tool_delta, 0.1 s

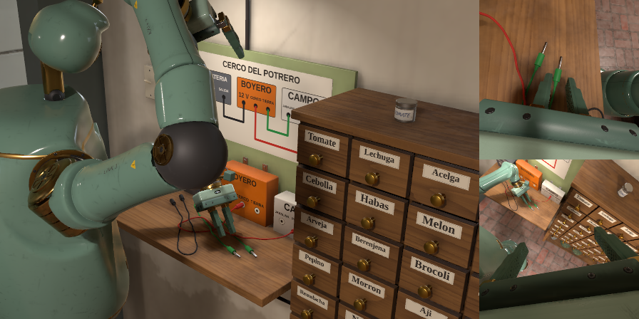R -55 232 1017, 38 73 56, 91 -41 -8, 110. L -31 792 1439, 34 79 -51, -82 -1 -57, 24. Base. Camera 849, 0 37 93, 100 -1 0

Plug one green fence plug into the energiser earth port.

R500500500 L496499521499500501500 B500500500
